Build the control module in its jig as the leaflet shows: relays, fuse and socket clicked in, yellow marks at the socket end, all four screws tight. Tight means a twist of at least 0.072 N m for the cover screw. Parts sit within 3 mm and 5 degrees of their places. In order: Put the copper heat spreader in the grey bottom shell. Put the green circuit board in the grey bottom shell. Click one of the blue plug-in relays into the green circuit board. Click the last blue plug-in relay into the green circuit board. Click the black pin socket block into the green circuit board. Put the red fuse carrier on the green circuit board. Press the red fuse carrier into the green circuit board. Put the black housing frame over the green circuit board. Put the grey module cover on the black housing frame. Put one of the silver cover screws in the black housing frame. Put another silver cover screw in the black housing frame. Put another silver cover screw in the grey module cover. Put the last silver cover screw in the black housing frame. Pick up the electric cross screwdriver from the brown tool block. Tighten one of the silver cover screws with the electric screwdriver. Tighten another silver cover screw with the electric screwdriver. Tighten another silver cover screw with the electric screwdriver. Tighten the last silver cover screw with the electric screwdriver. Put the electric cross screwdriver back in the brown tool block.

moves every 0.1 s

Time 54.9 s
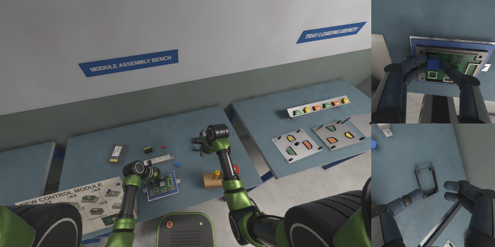C555 R520695356483580558514444582038t500472629i512527631m488527631e550657256 L453730310494600495597507523022t500519644i512479646m488480647e443655224

Li500501500
Lt500503501i500501500
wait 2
L500496498t500503501
L500489498
L500484499t500503500
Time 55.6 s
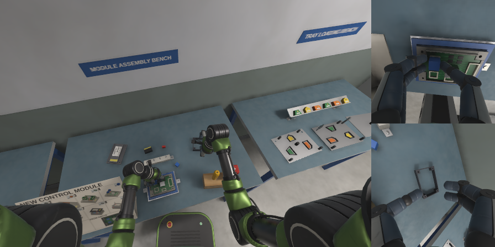C555 R520695356483580558514444582038t500472629i512527631m488527631e550657256 L453729310494600495597507523025t500522645i512480646m488479647e443655224

L500482499
L500487499i500499500m500497499
Lt500500501i500498501
Lt500500501m500498500
L500499499t500501501i500498501
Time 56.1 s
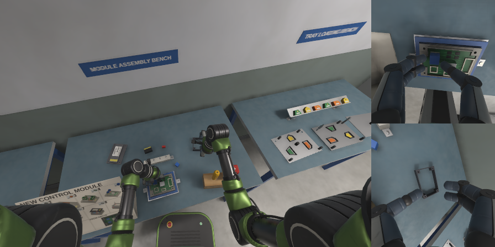C555 R520695356483580558514444582038t500472629i512527631m488527631e550657256 L453724310494600495597507523029t500524646i512478647m488477647e443655223

hold
hold
L508493506501503500500t500502500i500498500m500499500
L516488514501508500500
L528487525501519499500
L537491532501530499500i500499500
